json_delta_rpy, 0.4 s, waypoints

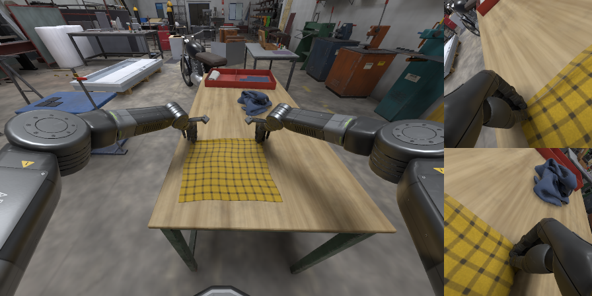R 728 -183 816, 3 2 -100, 100 4 3, 0, tips 14 40 126, 21 50 126, 4 50 126, -12 49 122, -27 49 110. L 735 131 816, 2 -2 -100, -100 7 -2, 0, tips 14 -36 126, 21 -49 125, 4 -48 126, -12 -49 122, -28 -49 109. Base. Camera 165 -1 1269, 74 -1 -67, -1 -100 0

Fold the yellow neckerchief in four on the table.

{"right": {"position": {"x": -0.4, "y": -0.8, "z": -5.5}, "rotation": {"roll": -0.1, "pitch": 0.2, "yaw": 0.0}, "thumb": {"thumb_x": 6.5, "thumb_y": 46.6, "thumb_z": -27.0}, "index": {"index_x": -2.4, "index_y": -23.9, "index_z": -12.0}, "middle": {"middle_x": 1.2, "middle_y": -13.9, "middle_z": -8.1}, "ring": {"ring_x": 0.1, "ring_y": -2.1, "ring_z": -0.1}, "little": {"little_x": 0.2, "little_y": -0.2, "little_z": 0.0}}, "left": {"position": {"x": 0.1, "y": 0.2, "z": -5.4}, "rotation": {"roll": 0.1, "pitch": 0.0, "yaw": 0.0}, "thumb": {"thumb_x": 7.2, "thumb_y": -46.2, "thumb_z": -27.3}, "index": {"index_x": -3.1, "index_y": 24.9, "index_z": -12.7}, "middle": {"middle_x": 0.8, "middle_y": 12.4, "middle_z": -8.4}, "ring": {"ring_x": 0.1, "ring_y": 2.6, "ring_z": -0.2}, "little": {"little_x": 0.2, "little_y": 0.2, "little_z": -0.1}}}
